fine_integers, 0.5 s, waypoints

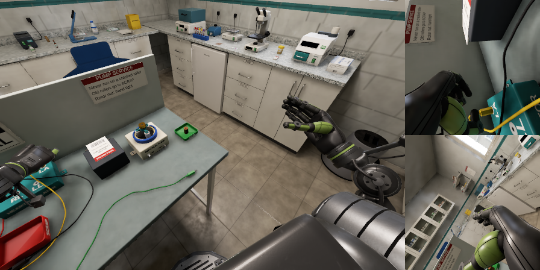R 297 -385 307, 73 66 17, 66 -75 3, 96, tips 15 -12 123, 21 106 124, 4 106 125, -13 107 122, -28 104 102. L 642 362 84, 63 47 -62, -64 76 -7, 15, tips 17 -26 106, 17 -68 107, 6 -44 75, -10 -40 66, -22 -39 60. Base. Camera 94 -34 555, 64 -30 -71, -42 -91 0
29704,-38550,30699,-16131,-6485,-19463,9600,1494,-1202,12307,2111,10564,12424,394,10632,12533,-1255,10667,12163,-2815,10435,10223,64155,36234,8434,-8076,21064,3030,1482,1730,-2602,10610,1728,-6815,10749,611,-4352,7475,-967,-4018,6611,-2163,-3902,5989,0,0,0

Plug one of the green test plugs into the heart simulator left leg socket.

29686,-38636,30673,-16125,-6480,-19469,9600,1492,-1200,12307,2113,10562,12425,393,10631,12533,-1256,10666,12164,-2816,10434,10224,55044,19032,11958,-13457,22604,1497,1489,1731,-2597,10610,1725,-6802,10740,610,-4360,7494,-969,-4017,6619,-2149,-3904,5998,7,-3,-1
